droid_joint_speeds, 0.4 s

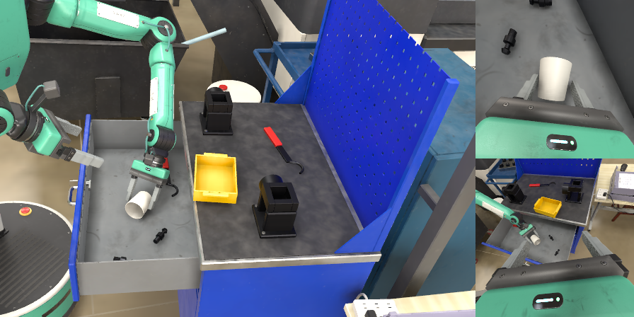R joints 55 35 -29 114 -101 83 -7, 598 -116 1148, 36 70 -62, 90 -44 1, 110. L joints 60 52 -101 97 -81 30 -53, 516 180 704, 9 -61 -79, -99 -15 1, 68. Torso joints 641. Camera 1199 -717 1809, -31 72 -62, 87 48 13

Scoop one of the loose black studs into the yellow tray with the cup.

[0.00, 0.00, 0.00, 0.00, 0.00, 0.00, 0.00, 0.00, 0.00, 0.00, 0.01, 0.00, 0.01, 0.01, -0.01, 0.57, 0.000]
